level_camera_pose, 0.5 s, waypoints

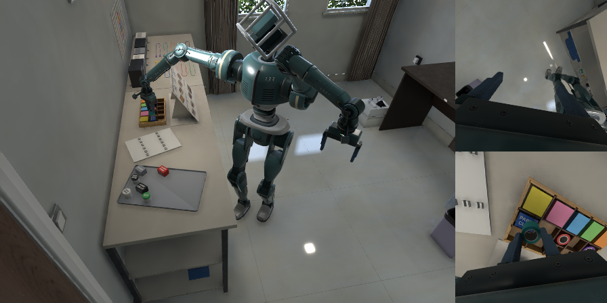R -508 1079 1574, 0 100 1, -77 -1 64, 38. L 432 768 822, 0 100 0, -83 0 56, 110. Base. Camera 1984, 0 68 73, 100 0 0
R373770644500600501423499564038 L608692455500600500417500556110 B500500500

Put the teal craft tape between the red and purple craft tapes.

R373770644500600501424499565000 B417427501
